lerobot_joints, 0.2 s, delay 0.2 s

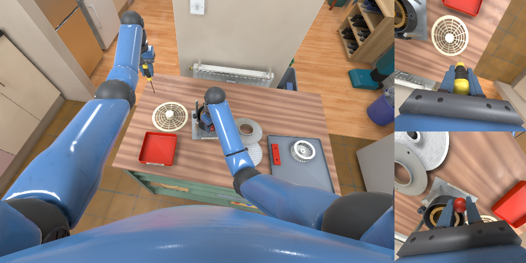R joints -18 19 90 0 -108 -22, 526 -73 142, 1 0 -100, -64 77 0, 28. L joints 0 62 38 0 -100 -1, 738 214 290, 0 0 -100, 1 100 0, 27. Torso joints 845. Base. Head -1 61. Camera 96 -1 873, 49 -1 -87, -2 -100 0
{"right_j1.pos": -17.7, "right_j2.pos": 19.1, "right_j3.pos": 89.7, "right_j4.pos": 0.0, "right_j5.pos": -108.4, "right_j6.pos": -21.8, "right_grip.pos": 30, "left_j1.pos": -0.1, "left_j2.pos": 62.4, "left_j3.pos": 37.8, "left_j4.pos": 0.1, "left_j5.pos": -100.2, "left_j6.pos": -0.7, "left_grip.pos": 28, "t1.pos": 845.0, "forward.pos": 0.0, "left.pos": 0.0, "turn_left.pos": 0.0, "pan.pos": -1.1, "tilt.pos": 60.8}

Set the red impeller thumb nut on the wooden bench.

{"right_j1.pos": -20.8, "right_j2.pos": 8.0, "right_j3.pos": 93.1, "right_j4.pos": 0.1, "right_j5.pos": -101.3, "right_j6.pos": -6.7, "right_grip.pos": 0, "left_j1.pos": -0.1, "left_j2.pos": 62.5, "left_j3.pos": 37.7, "left_j4.pos": 0.1, "left_j5.pos": -100.1, "left_j6.pos": -0.7, "left_grip.pos": 0, "t1.pos": 845.0, "forward.pos": 0.1, "left.pos": -0.1, "turn_left.pos": 0.0, "pan.pos": -1.0, "tilt.pos": 60.7}
